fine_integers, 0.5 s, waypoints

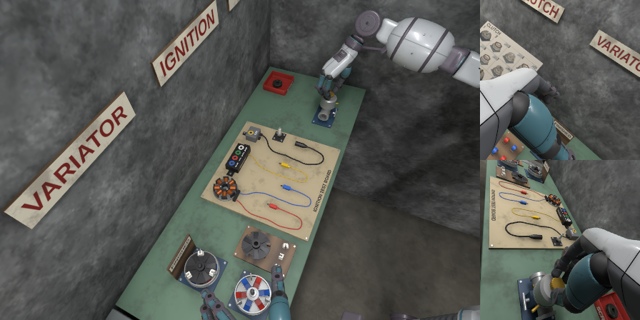R 423 -781 133, 1 0 -100, 80 60 1, 17, tips 21 38 153, 34 76 155, 9 76 154. L 597 6 315, 47 -75 -46, -86 -52 -3, 119, tips 21 13 152, 30 -130 154, 6 -130 154. Base. Camera 537 133 921, 17 -56 -81, -98 -20 -7
42261,-78083,13347,13990,28024,121,1734,2054,3783,15270,3398,7555,15514,919,7560,15423,59747,559,31490,20241,-11659,12447,11900,2138,1349,15195,2993,-12956,15361,578,-13007,15449,0,0,0

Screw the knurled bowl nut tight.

42093,-78106,13172,25053,18860,230,185,2451,5380,14870,3196,6547,15204,869,6870,15127,59724,524,31513,20262,-11660,12449,11900,2133,1348,15195,2994,-12955,15362,578,-13005,15449,-5,-11,-2
